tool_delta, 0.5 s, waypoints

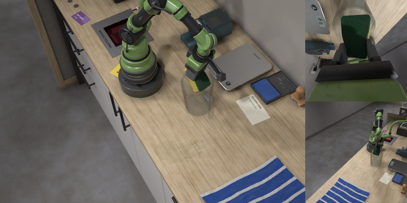R 16 1337 1193, -22 96 18, -65 0 -76, 50. Camera 1542, -8 78 62, 99 10 0

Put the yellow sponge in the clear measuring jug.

R520496582500497499499
